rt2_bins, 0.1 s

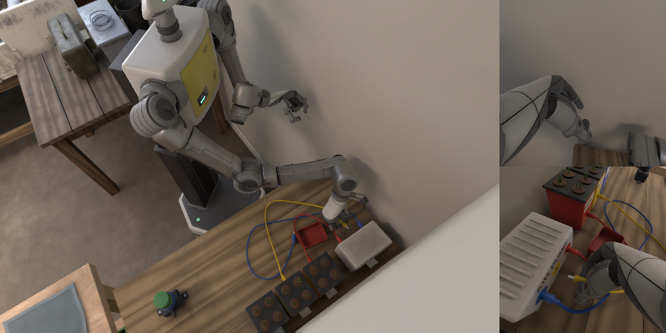R 703 -204 882, 47 8 -88, -58 -73 -37, 0, tips 18 39 122, 21 62 123, 7 49 67, -11 47 60. L 465 56 1145, 77 -28 -57, -34 -94 0, 13, tips 16 -30 122, 18 -71 123, 7 -47 80, -11 -43 71. Base. Camera 580 -657 2023, -23 45 -86, 94 32 -9

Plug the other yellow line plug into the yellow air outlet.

0 128 128 128 128 128 128 255 128 126 129 127 130 129 128 128 128 128 128 128 128 128 128 128 128 128 224 128 128 128 128 128 128 128 128 128 128 128 128 128 128 128
